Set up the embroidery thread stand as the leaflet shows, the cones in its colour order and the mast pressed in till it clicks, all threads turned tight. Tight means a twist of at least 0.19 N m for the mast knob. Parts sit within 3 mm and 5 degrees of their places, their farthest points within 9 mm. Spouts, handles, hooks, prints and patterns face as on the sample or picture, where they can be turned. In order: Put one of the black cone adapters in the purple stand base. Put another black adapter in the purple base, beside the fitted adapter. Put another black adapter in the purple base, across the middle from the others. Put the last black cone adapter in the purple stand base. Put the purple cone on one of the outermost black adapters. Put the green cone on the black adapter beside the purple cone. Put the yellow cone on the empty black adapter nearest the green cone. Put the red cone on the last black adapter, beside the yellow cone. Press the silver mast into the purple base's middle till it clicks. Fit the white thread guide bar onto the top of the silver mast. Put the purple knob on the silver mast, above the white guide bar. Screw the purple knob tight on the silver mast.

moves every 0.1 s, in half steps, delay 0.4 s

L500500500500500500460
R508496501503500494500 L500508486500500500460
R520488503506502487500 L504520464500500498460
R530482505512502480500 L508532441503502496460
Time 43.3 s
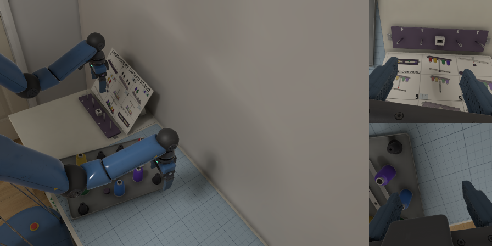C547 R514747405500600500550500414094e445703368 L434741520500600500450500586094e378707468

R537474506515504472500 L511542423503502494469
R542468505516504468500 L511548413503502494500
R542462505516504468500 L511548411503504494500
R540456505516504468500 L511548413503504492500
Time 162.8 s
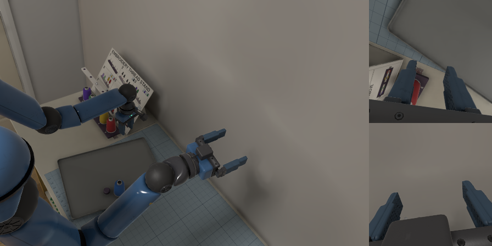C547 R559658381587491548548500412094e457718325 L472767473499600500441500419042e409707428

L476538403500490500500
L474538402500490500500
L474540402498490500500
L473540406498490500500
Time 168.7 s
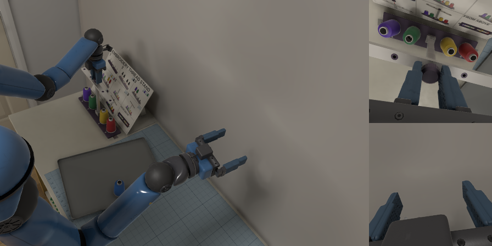C547 R559658381587492548548500412094e457718325 L431741527500600500571500429027e397695455

L500506500498500500500
L500510498
L500510500
L498512500
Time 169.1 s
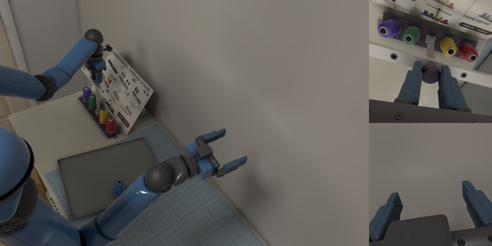C547 R559658381587491548548500412094e457718325 L431741527500600500571500429027e397695455

L498512500
hold
hold
L500504500500524500490
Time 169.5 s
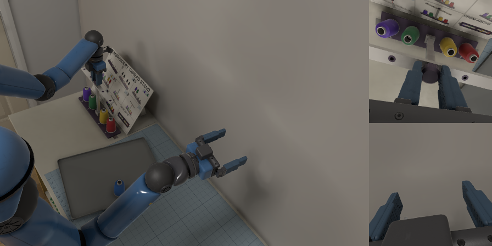C547 R559658381587491548548500412094e457718325 L431744527500600499571499429027e397695456

L500504500500552500500
L500504500500578500500
L500504500500598500500
L500504500500606500500
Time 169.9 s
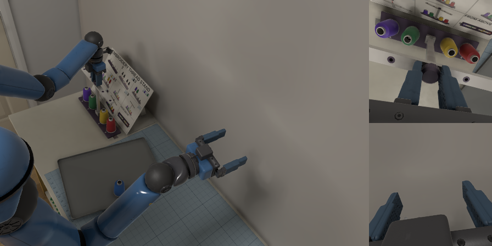C547 R559658381587491548548500412094e457718325 L431744527500600500566500424027e397695455

L500504500500608498500
L500504502500608498500
L500504502500608498500
L500504502500608498500
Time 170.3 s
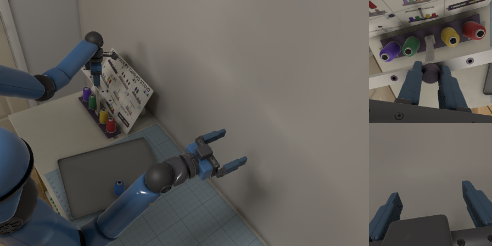C547 R559658381587491548548500412094e457718325 L431744527500600499504499400027e397695455

L502504502500608498500
L502504502500608498500
L502504502500608498500
L502504502500608498500
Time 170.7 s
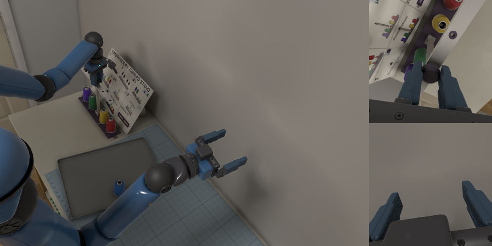C547 R559658381587491548548500412094e457718325 L430744527500600499430500428027e397695455

L502504502500608498500
L502504502500610498500
L502504502500610498500
L504504503500608498500
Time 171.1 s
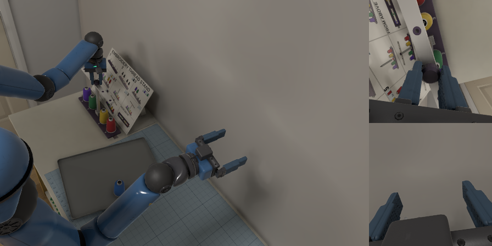C547 R559658381587491548548500412094e457718325 L430744526500600499400500501027e397695455

L504504503500608498500
L504504503500608498500
L504504503498608498500
L504504503498608498500
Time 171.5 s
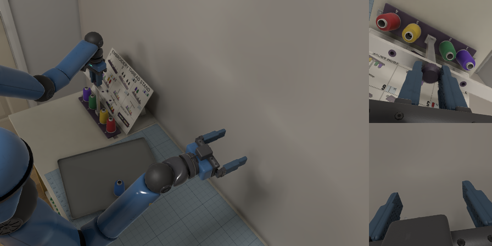C547 R559658381587491548548500412094e457718325 L430744527500600500425500566027e397696455

L504504501500608498500
L504504501500608498500
L504504501498610498500
L504504501498610498500
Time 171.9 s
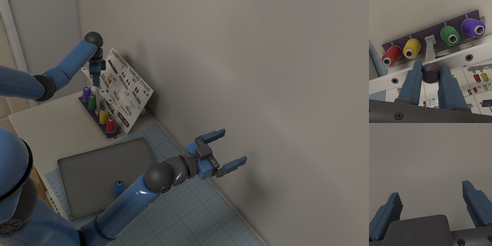C547 R559658381587491548548500412094e457718325 L430744527500600500495500600027e397695455

L504504501500608498500
L502504500500608500500
L502504500500606500500
L502504500500588498500
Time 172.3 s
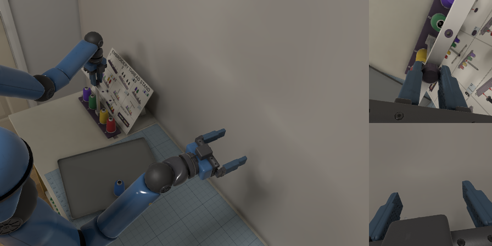C547 R559658381587491548548500412094e457718325 L430744527500600500576500565027e397695455

L502504500498566500510
L502504500498540500507
L502504498500514498500
L502504500500482500500
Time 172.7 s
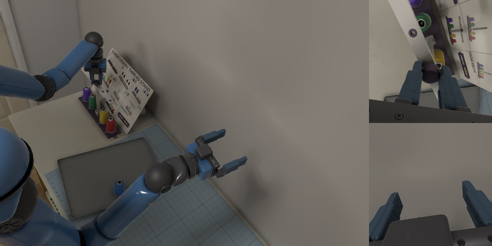C547 R559658381587491548548500412094e457718325 L430744527500600500600500496027e397696455

L502502500500452500500
L500498500500422500500
L498498498500400500500
L498498500500392500500
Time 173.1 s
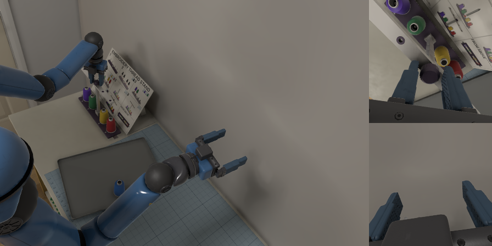C547 R559658381587491548548500412094e457718325 L431745527500600499599500485035e397695455

L498498500500390500500
L500498500500390502500
L500500500500392502500
L500500500500392500500
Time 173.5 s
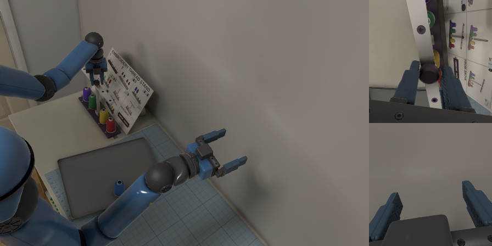C547 R559658381587491548548500412094e457718325 L431745527500600500591500542034e397696455

L500500498500390500500
L500498498500390500500
L498498500500390500500
L498500500500392500500
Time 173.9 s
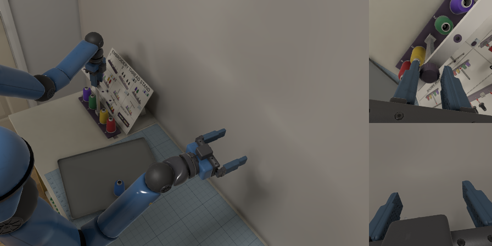C547 R559658381587491548548500412094e457718325 L431745527500600500530500595034e397695455

L500500500498390500500
L500498500498390500500
L500498500500392502500
L500500500500392502500
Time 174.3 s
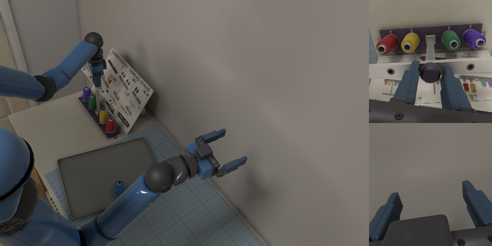C547 R559658381587491548548500412094e457718325 L430745527500600500450500586034e397696455

L500500500500390500500
L498498500500390500500
L498498498500392500500
L500500500500390500500
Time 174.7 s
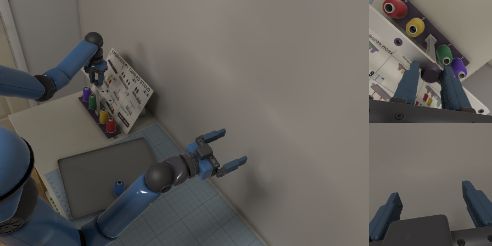C547 R559658381587491548548500412094e457718325 L431745527500600499401500512034e397695455

L500500500500390500500
L500498500500392500500
L498500498500392502500
L500500500500390502500
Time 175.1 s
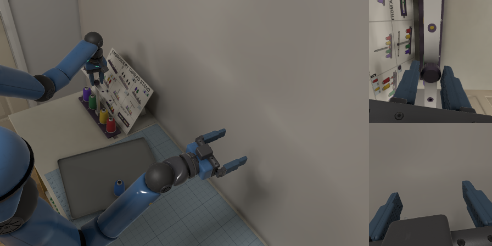C547 R559658381587491548548500412094e457718325 L430745527500600499425500434034e397696455

L500498500500390500500
L500498500500390500500
L498500500500394500500
L500500500500412500500
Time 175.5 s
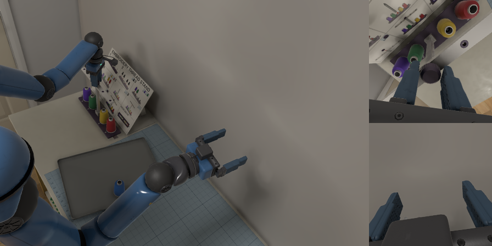C547 R559658381587491548548500412094e457718325 L430745527500600499497499400034e397696455

L500500498500434500485
L500498500500462500500
L500498500500484500500
hold
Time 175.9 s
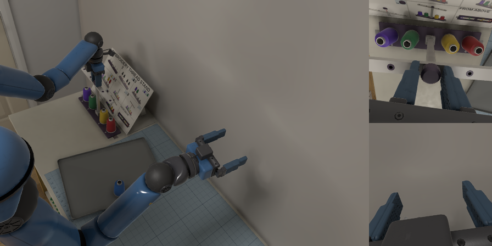C547 R559658381587491548548500412094e457718325 L430745527500600500562499422034e397696455

hold
L498500500500500500500
hold
hold
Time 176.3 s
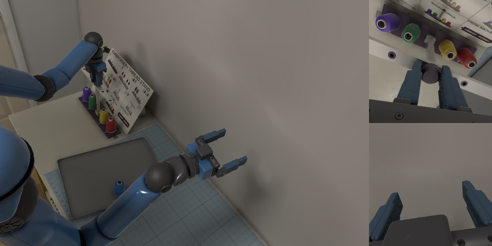C547 R559658381587491548548500412094e457718325 L430745527500600499580499440028e397696455

hold
L500500500500524500500
L500500500500552500500
L500500500500580500500
L500500500500600500500
L498500500500608500500
L498500500500608498500
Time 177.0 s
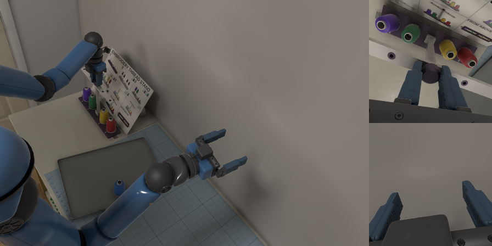C547 R559658381587491548548500412094e457718325 L430745527500600499571499430027e397696455

L500500500500608498500
L500500500500610498500
L500500500500610498500
L500500500500610498500
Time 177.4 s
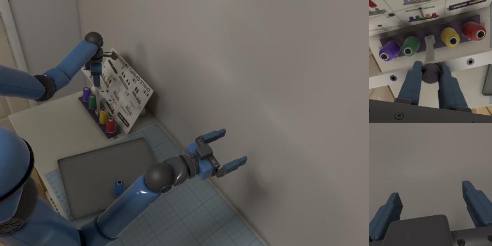C547 R559658381587491548548500412094e457718325 L430745527500600499505499400027e397696455

L500500502500608498500
L500500502500608498500
L500500502502610498500
L500500502500610498500
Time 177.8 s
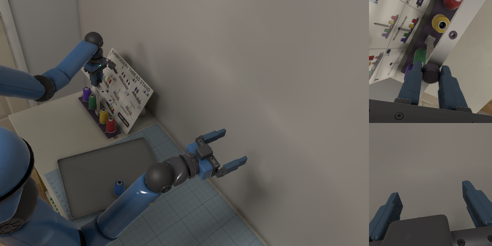C547 R559658381587491548548500412094e457718325 L430745527500600499437500422027e397696455

L500500502500610498500
L500500502501610496500
L502500502500608498500
L502500500500608498500
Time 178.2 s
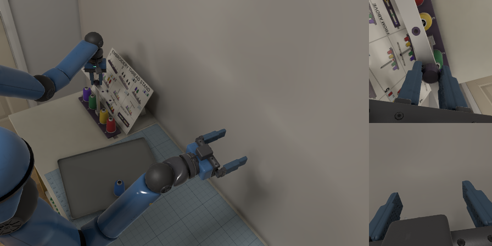C547 R559658381587491548548500412094e457718325 L430745527500600499400500493027e397696455

L500500500500610498500
L502500500498610498500
L502500500498610498500
L500500500498610498500
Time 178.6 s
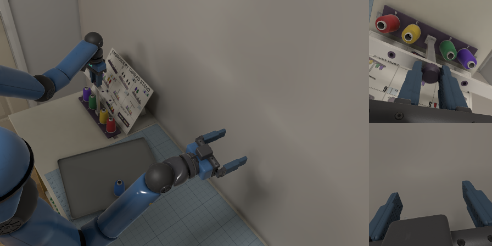C547 R559658381587491548548500412094e457718325 L430745527500600499428500569027e397696455

L500500500498608498500
L500500500498608498500
L500500500500610498500
L500500498500610498500
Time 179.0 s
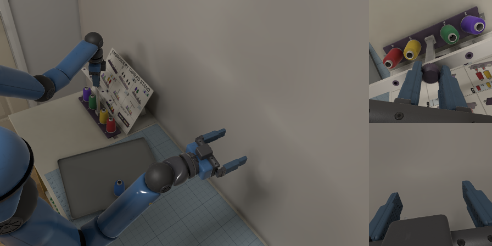C547 R559658381587491548548500412094e457718325 L430745527500600500502500600027e397696455

L500500498500610500500
L500500500500606500500
L500500500500588500500
L500500500500566500510
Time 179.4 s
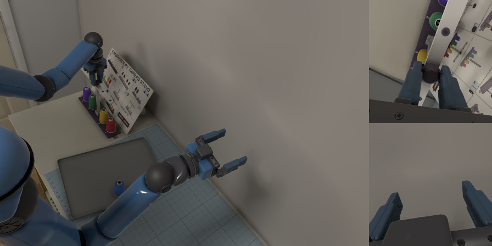C547 R559658381587491548548500412094e457718325 L430745527500600500575500566027e397696455

L500500498500538500507
hold
L500500500500480500500
L500500500500450500500
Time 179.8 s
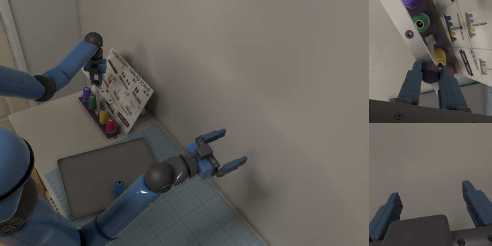C547 R559658381587491548548500412094e457718325 L430745527500600500600500490027e397696455

L500500500500422500500
L500498500500402500500
L500498500500392500500
L498498500500390500500
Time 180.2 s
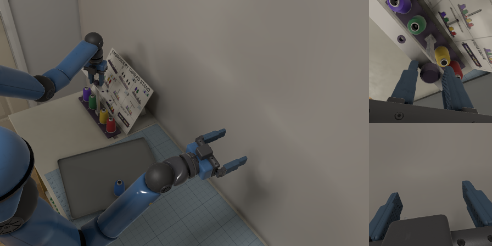C547 R559658381587491548548500412094e457718325 L430745527500600500600500491034e397696455

L498500500500390500500
L500500500498390500500
L500500500498390500500
L500498500500392502500
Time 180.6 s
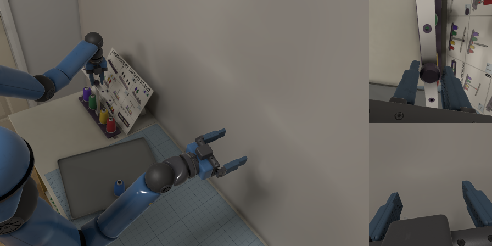C547 R559658381587491548548500412094e457718325 L430745527500600500586500552034e397696455

L500498500500392502500
L500498500500390500500
L500500500500390500500
L500500498500390500500
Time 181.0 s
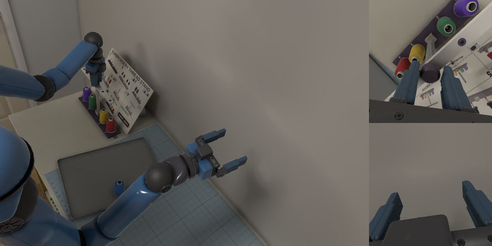C547 R559658381587491548548500412094e457718325 L430745527501600499509501600034e397696455

L500498500500390500500
L498500500498390500500
L498500500498392500500
L500498500500392502500
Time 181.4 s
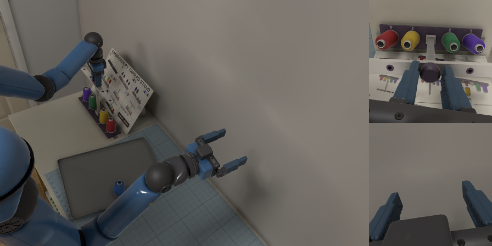C547 R559658381587491548548500412094e457718325 L430745527500600500433501574034e397696455

L500498500500390502500
L500498500500390500500
L500500498500390500500
L500500498500390500500
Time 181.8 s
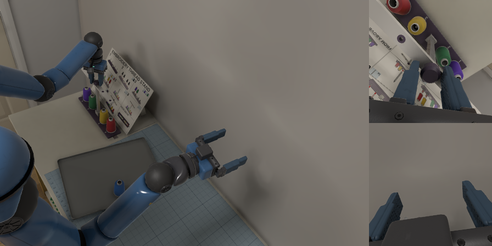C547 R559658381587491548548500412094e457718325 L430745527501600499401501511034e396696455

L500500500500392500500
L500498500500392500500
L500498500500390500500
L498500500500390500500
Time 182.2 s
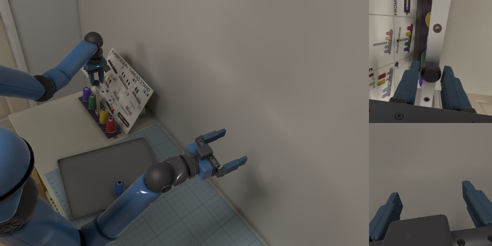C547 R559658381587491548548500412094e457718325 L430745527500600500425500434034e397696455

L498500500500390502500
L500498500500394502500
L500498500500412500500
L500500500500434500485
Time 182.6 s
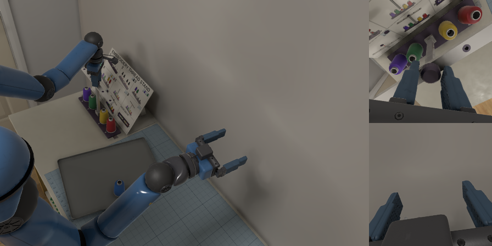C547 R559658381587491548548500412094e457718325 L430745527500600500508500400034e397696455

L500500500500462500500
L500498500500484500500
hold
hold
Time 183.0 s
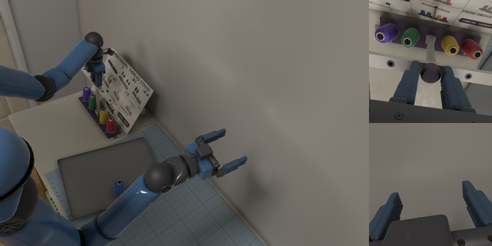C547 R559658381587491548548500412094e457718325 L430745527500600500572500431034e397696455

hold
hold
hold
L500500500500524500500
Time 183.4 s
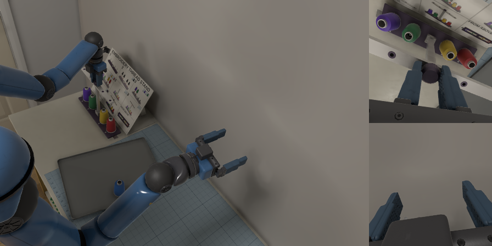C547 R559658381587492548548500412094e457718325 L430745527500600500580500440027e397696455

L500500500500554500500
L498500498500580500500
L498500500500598498500
L500500500500608500500
L500500500500610500500
L498500500500610498500
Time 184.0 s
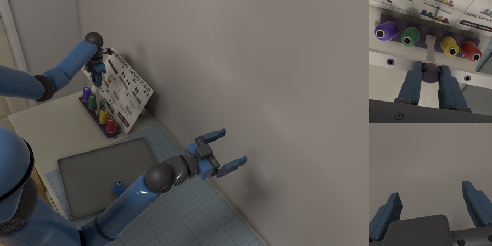C547 R559658381587491548548500412094e457718325 L430745527500600500561500421027e397696455

L498500500500610500500
L500500500500610500500
L500500502500610500500
L498500502500610500500
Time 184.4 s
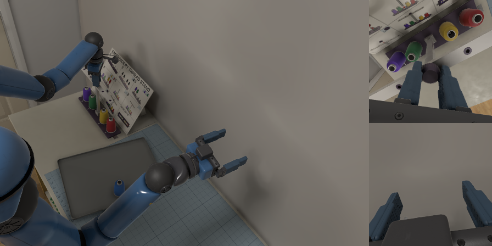C547 R559658381587491548548500412094e457718325 L430745527500600500484500401027e397696455

L500500502500610500500
L500500502500610500500
L500500502500610500500
L500500502500610498500
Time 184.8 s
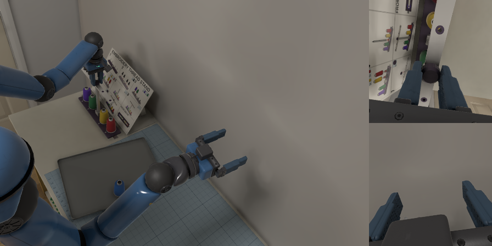C547 R559658381587491548548500412094e457718325 L430745527500600500416500445027e397696455

L500500502500610498500
L500500502500610500500
L500500500500610500500
L502500500500610498500
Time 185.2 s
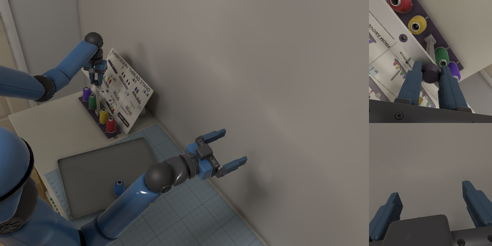C547 R559658381587491548548500412094e457718325 L430745527500600500403500525027e397696455

L502500500500610500500
L500500500500610500500
L500500500498610498500
L502500500498610500500
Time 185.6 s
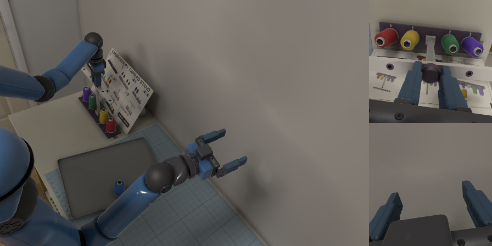C547 R559658381587491548548500412094e457718325 L430745527500600500463500593027e397696455

L500500500500612500500
L500500500500610500500
L500500500500610500500
L500500500500610500500
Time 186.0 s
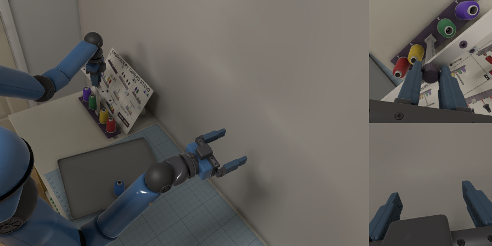C547 R559658381587491548548500412094e457718325 L430745527500600500534500594027e397696455

L500500498500606500500
L500500498500590500500
L500500500498566500500
L500500500498536500500
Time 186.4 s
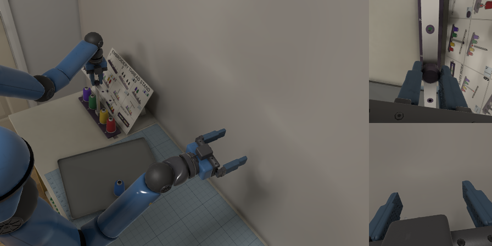C547 R559658381587491548548500412094e457718325 L430745527500600500596500528027e397696455

hold
hold
L500500498500500500510
L500500498500500500507
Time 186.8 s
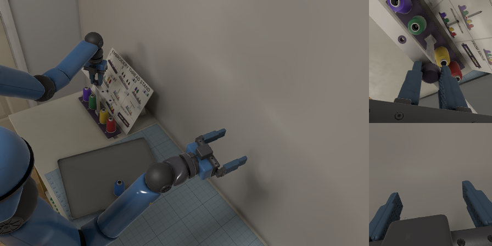C547 R559658381587491548548500412094e457718325 L430745527500600499598500478027e397696455

hold
hold
hold
hold
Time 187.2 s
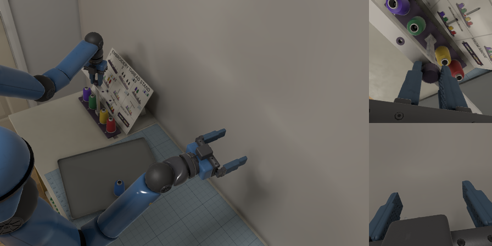C547 R559658381587491548548500412094e457718325 L430745527500600500597500477027e397696455

L500500500500496500500
L498498502500474500500
L498498502500450500500
L500498500500422500500
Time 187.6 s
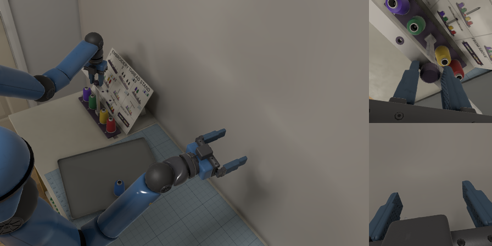C547 R559658381587491548548500412094e457718325 L430745527500600499597500477034e397696455

L500500498500400500500
L500500500500392500500
L500500500500392500500
L500498500500392500500
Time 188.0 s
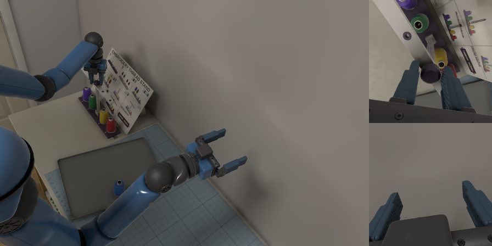C547 R559658381587491548548500412094e457718325 L430745527500600499599500513034e397696455

L500498500500390502500
L498498500500390502500
L500500500500390500500
L500500498500390500500
